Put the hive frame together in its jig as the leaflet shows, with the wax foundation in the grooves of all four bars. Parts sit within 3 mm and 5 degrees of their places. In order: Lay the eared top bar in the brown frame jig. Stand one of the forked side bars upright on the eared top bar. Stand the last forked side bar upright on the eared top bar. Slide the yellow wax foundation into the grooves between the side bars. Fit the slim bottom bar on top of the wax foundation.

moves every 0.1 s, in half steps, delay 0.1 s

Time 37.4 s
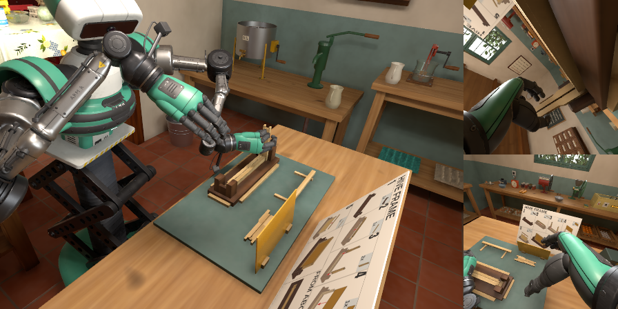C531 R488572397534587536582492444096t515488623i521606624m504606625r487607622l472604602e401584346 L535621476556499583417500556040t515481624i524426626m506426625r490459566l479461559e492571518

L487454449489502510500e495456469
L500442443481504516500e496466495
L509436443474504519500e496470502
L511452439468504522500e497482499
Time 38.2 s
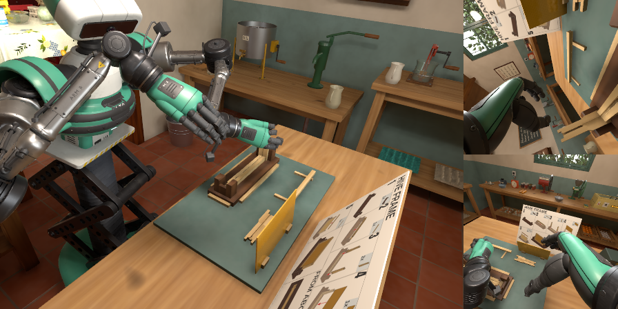C531 R488572396534587536582492444096t515488623i521606624m504606625r487607622l472604602e401584346 L536613451553541574420498559040t515481624i524426626m506426625r490460566l479461560e491566511

L496552435466502522500
L492548435466502522500e498530477
L489546434466502522500e497528479
L487542435466502522500e497528479
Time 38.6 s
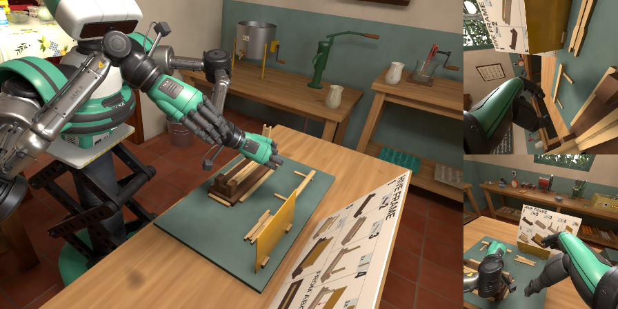C531 R488572396534587536582492444096t515488623i521606624m504606625r487607622l472604602e401584346 L534624437545565561420499561040t515481624i524426626m506426625r490460566l479461560e491573506

L484540437466500522500
L484534437468500522500
L480532434468500522500
L478526435466500522500
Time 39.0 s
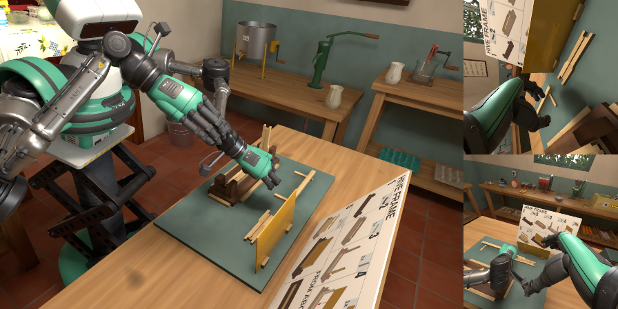C531 R488572396534587536582492444096t515488623i521606624m504606625r487607622l472604602e401584346 L530633422533584544420500560040t515481624i524426626m506426625r490460566l479461560e490579501

L477518436466498522500
L478510438466498522500
L475502437467498524500e494512483
L476496438469498523500
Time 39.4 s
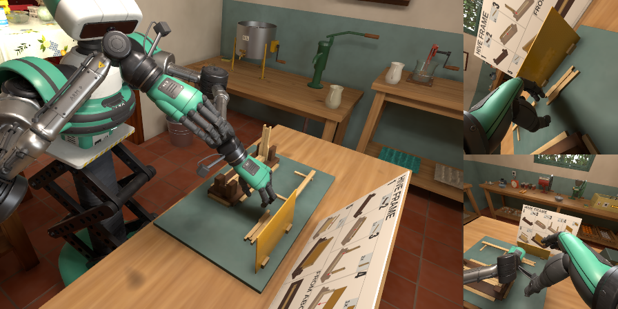C531 R488572396534587536582492444096t515488623i521606624m504606625r487607622l472604602e401584346 L525636408517596523419500559040t515481624i524426626m506426625r490460566l479461560e488584497

L476490438469498523500
L482500442470496521500
L493520448477496517500
L502534462485498511500
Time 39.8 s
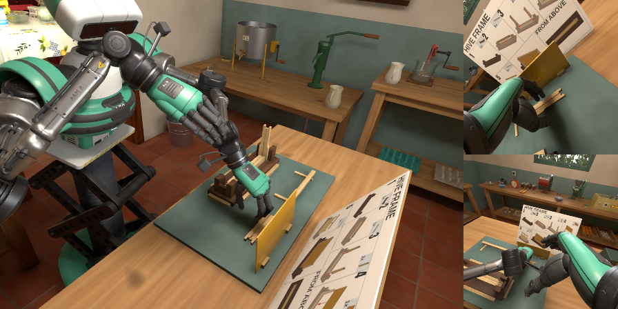C531 R488572397534587536582492444096t515488623i521606624m504606625r487607622l472604602e401584346 L521637395502600504418499557040t515481624i524426626m506426625r490460566l479461560e486587492

L508534479
L509524491
hold
hold
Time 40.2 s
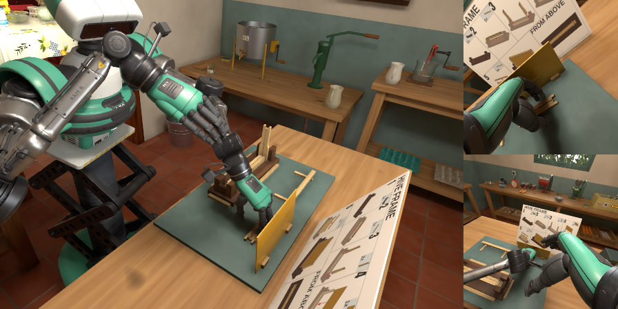C531 R488572396533587536582492444096t515488623i521606624m504606625r487607622l472604602e401584346 L522642392500600501418499557040t515481624i524426626m506426625r490460566l479461560e484590490

hold
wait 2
L500502500
L504502498
L505504497
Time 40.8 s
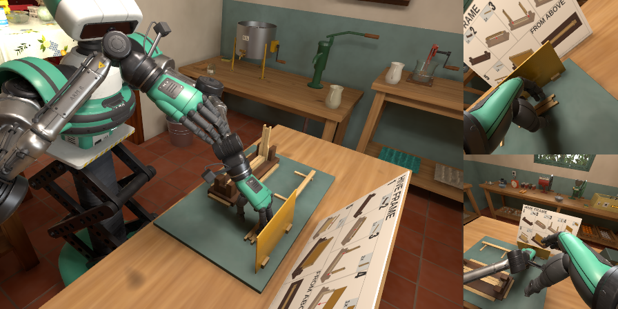C531 R488572396534587536582492444096t515488623i521606624m504606625r487607622l472604602e401584346 L522643392500600501418499557040t515481624i524426626m506426625r490460566l479461560e484590490

L505504496
L505506496500502500500
L505504496
L505506497
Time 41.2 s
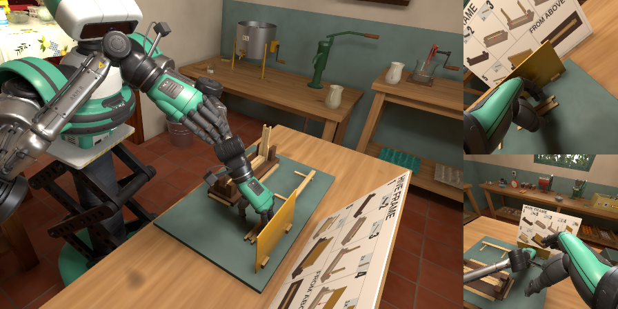C531 R488572396534587536582492444096t515488623i521606624m504606625r487607622l472604602e401584346 L523644391500600501418499558040t515481624i524426626m506426625r490460566l479461560e483590488

L502508499
L500510500
L500510500
L501510502
